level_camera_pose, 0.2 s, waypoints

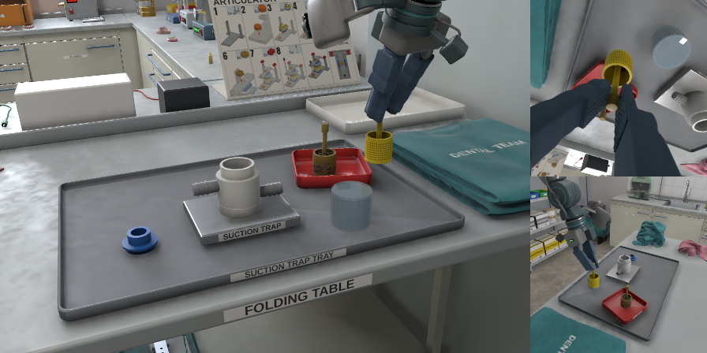R 161 220 733, -18 94 29, -85 0 -53, 11. Base. Camera 379, -1 40 92, 100 3 0
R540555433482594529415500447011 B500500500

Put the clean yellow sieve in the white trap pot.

R527550430479594526420499440000
